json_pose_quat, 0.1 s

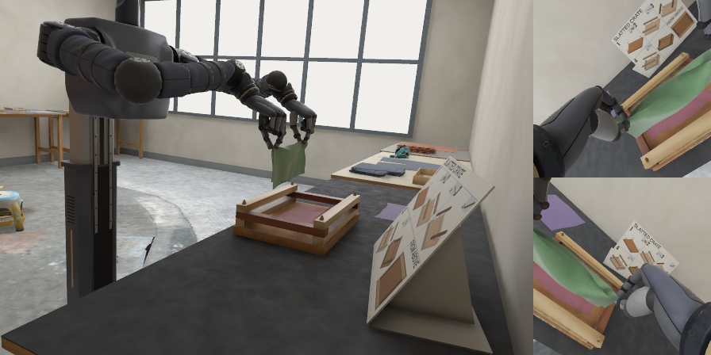R 541 62 1049, 12 1 -99, 98 15 12, 0, tips 15 39 124, 17 54 124, 6 45 63, -10 43 56, -22 42 51. L 535 282 1048, 11 1 -99, -99 9 -11, 0, tips 15 -37 123, 18 -53 123, 7 -45 62, -10 -43 56, -22 -42 51. Base. Camera 1021 -884 1160, -45 87 -19, 88 47 8
{"right": {"position": [0.541, 0.062, 1.049], "rotation": [0.043, 0.650, 0.757, 0.043], "gripper": 0.000, "thumb": [0.015, 0.039, 0.124], "index": [0.017, 0.054, 0.124], "middle": [0.006, 0.045, 0.063], "ring": [-0.010, 0.043, 0.056], "little": [-0.022, 0.042, 0.051]}, "left": {"position": [0.535, 0.282, 1.048], "rotation": [0.043, -0.675, 0.736, -0.036], "gripper": 0.000, "thumb": [0.015, -0.037, 0.123], "index": [0.018, -0.053, 0.123], "middle": [0.007, -0.045, 0.062], "ring": [-0.010, -0.043, 0.056], "little": [-0.022, -0.042, 0.051]}, "base": [0.000, 0.000, 0.000]}

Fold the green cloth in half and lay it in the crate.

{"right": {"position": [0.542, 0.062, 1.046], "rotation": [0.047, 0.650, 0.757, 0.047], "thumb": [0.017, 0.055, 0.117], "index": [0.019, 0.041, 0.119], "middle": [0.006, 0.044, 0.063]}, "left": {"position": [0.535, 0.281, 1.045], "rotation": [0.048, -0.675, 0.735, -0.040], "thumb": [0.017, -0.051, 0.118], "index": [0.019, -0.043, 0.119], "middle": [0.007, -0.044, 0.063], "ring": [-0.011, -0.043, 0.056], "little": [-0.021, -0.042, 0.051]}}
